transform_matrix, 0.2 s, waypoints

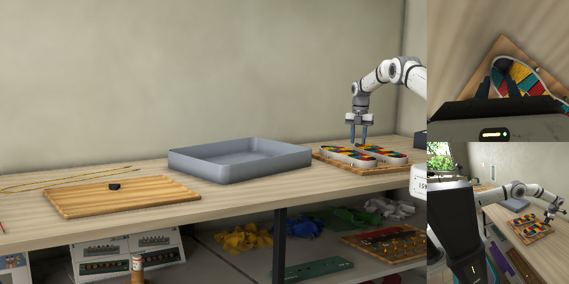R -194 -703 64, 0 -1 -100, -60 80 -1, 35. Base. Camera 1447 1017 492, -47 -86 -19, -88 48 1
matrix: -0.802 -0.597 0.001 -0.194 -0.597 0.802 -0.009 -0.703 0.004 -0.007 -1.000 0.064; gripper: 0.035
base: 0.000 0.000 0.000

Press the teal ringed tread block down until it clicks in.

matrix: -0.802 -0.597 0.001 -0.193 -0.597 0.802 -0.009 -0.702 0.004 -0.008 -1.000 0.066; gripper: 0.043
